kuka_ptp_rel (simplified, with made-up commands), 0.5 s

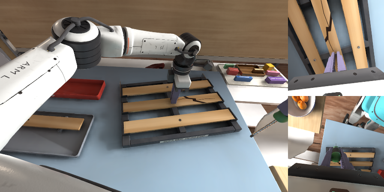R joints 116 54 -85 110 115 -109 -135, 380 -241 288, 0 0 -100, -28 96 0, 29. L joints 94 1 -107 59 -78 78 -19, 540 -7 53, 0 -1 -100, -96 -27 0, 9. Torso joints 310. Base. Head 16 48. Camera 145 21 497, 64 18 -75, 27 -96 0

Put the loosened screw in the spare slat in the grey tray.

R: GRIP(0.1)
L: PTP_REL {A1 0.34, A2 -0.03, A3 -0.22, A4 0.16, A5 0.27, A6 -0.04, A7 7.57}
L: GRIP(0.0)
